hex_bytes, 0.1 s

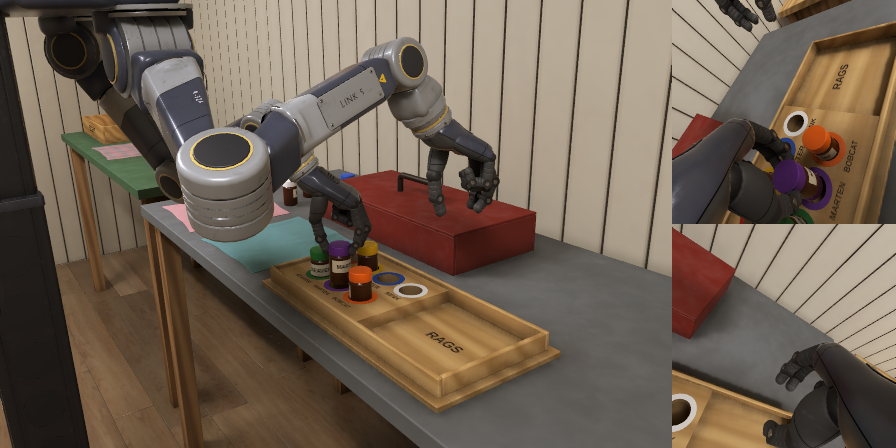R 172 270 886, 0 100 0, 93 0 37, 42, tips 15 18 124, 24 75 125, 6 76 125, -10 40 66, -21 39 60. L -8 371 997, 0 100 0, -99 0 12, 29, tips 15 -25 124, 24 -70 126, 6 -69 125, -10 -42 56, -22 -41 51. Base. Camera 474, -1 32 95, 100 4 0

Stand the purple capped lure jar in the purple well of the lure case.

8008008008008008008F28008008008008008008008008008008008008008008007FD7FD81A800800800D8B800800800800800800800800800800800800800800800800800800
